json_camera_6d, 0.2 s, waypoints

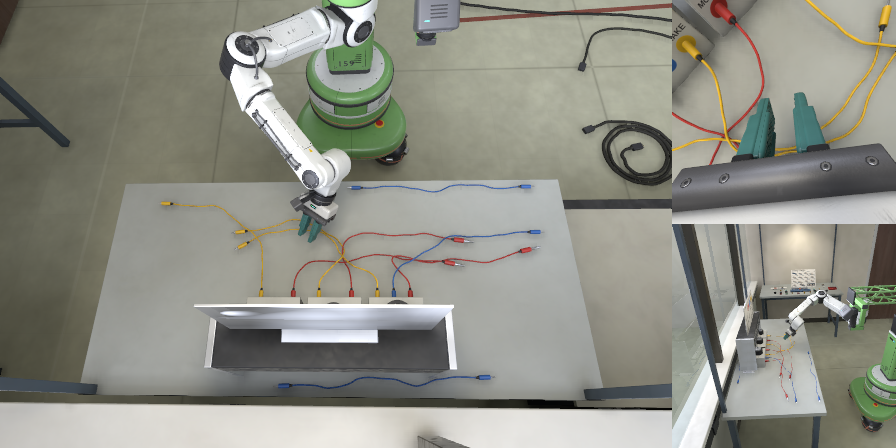R -78 27 1176, -31 75 58, -80 -54 28, 24. Base. Camera 1181, -4 -39 -92
{"arm": {"position": [-0.078, 0.027, 1.176], "rotation": [-0.522, 0.380, -0.763, -0.796, -0.538, 0.277], "gripper": 0.024}, "base": [0.000, 0.000, 0.000]}

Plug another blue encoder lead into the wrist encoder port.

{"arm": {"position": [-0.034, -0.012, 1.191], "rotation": [-0.650, 0.278, -0.707, -0.647, -0.690, 0.324], "gripper": 0.024}, "base": [0.000, 0.000, 0.000]}
